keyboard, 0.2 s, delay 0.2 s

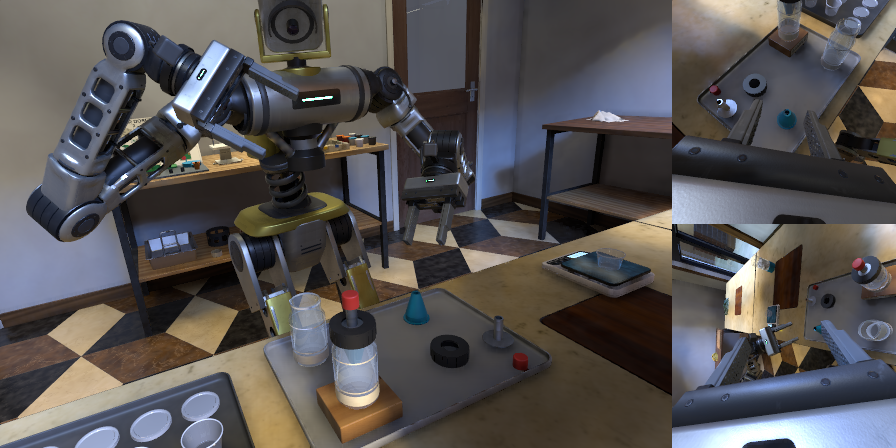R -91 47 595, 85 52 -7, -48 70 -53, 91. L 137 279 700, -34 66 -67, -80 18 57, 54. Base. Camera 429, -3 33 95, 100 8 0

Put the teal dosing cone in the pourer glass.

R> d10 f19 w5 i4 q5 l4 x6 L> a2 f24 s1 i2 q4 j3
